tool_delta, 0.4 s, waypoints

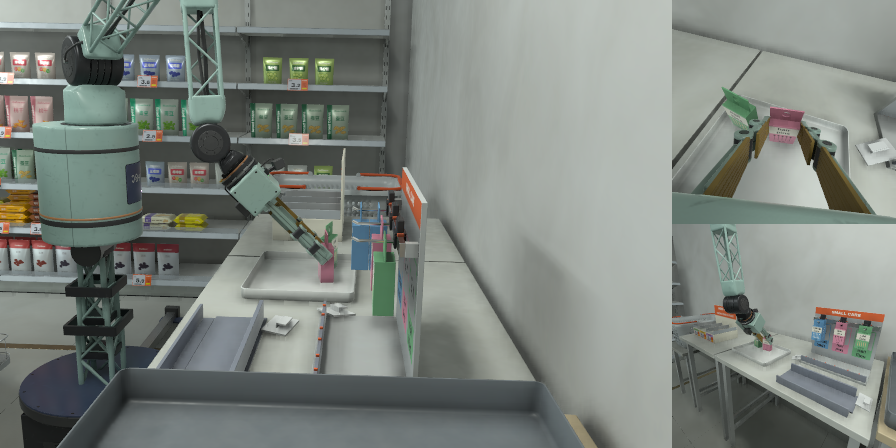R -32 381 1400, 70 71 10, 14 0 -99, 54. Base. Camera 458, 0 22 97, 100 -2 0

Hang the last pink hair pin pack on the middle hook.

R508501491500500500497 B500500500
